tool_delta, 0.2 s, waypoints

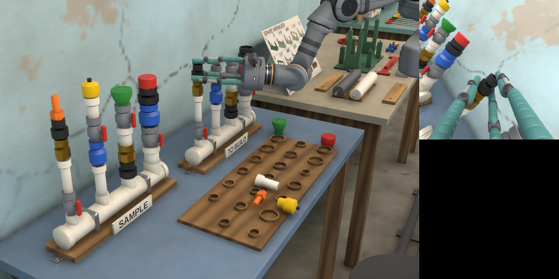R -38 427 1368, -100 -4 1, 4 -100 5, 43. Base. Camera 1504, 0 43 90, 100 0 0

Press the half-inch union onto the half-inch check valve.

R499497501500500500491 B500500500
